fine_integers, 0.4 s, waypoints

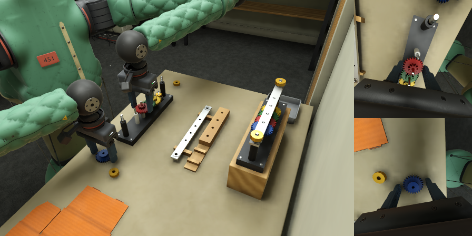R 562 -117 13, 0 0 -100, -96 -28 0, 64. L 530 66 65, 0 0 -100, -94 -33 0, 50. Camera 1104 -323 606, -55 52 -66, 71 70 -5
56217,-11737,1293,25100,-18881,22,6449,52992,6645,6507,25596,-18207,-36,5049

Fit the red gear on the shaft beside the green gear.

56214,-11711,1286,25102,-18885,30,2449,52960,6614,6475,25607,-18197,-43,6449
